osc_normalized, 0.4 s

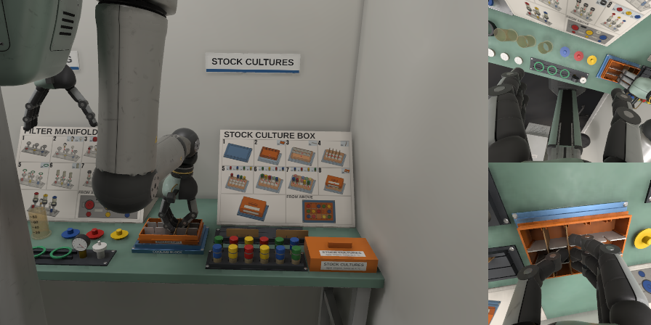R 411 -263 55, 2 12 -99, 22 97 12, 1, tips 0 -11 144, 23 7 146, 0 8 146, -23 8 146. L 485 13 334, 0 0 -100, 0 -100 0, 126, tips 0 76 145, 23 -74 147, 0 -74 147, -23 -74 147. Base. Camera -487 -269 529, 93 -18 -32, -19 -98 1

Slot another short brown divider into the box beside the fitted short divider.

[-0.018, -0.091, 0.169, 0.001, 0.001, -0.028, 0.93, 0.000, -0.007, 0.000, 0.000, 0.016, 0.000, 0.000, 0.016, 0.000, 0.000, 0.016, -0.001, 0.000, 0.000, 0.000, 0.000, 0.000, 0.000, -1.00, 0.000, 0.000, 0.000, 0.000, 0.000, 0.000, 0.000, 0.000, 0.000, 0.000, 0.000, 0.000, 0.000, 0.000, 0.000]
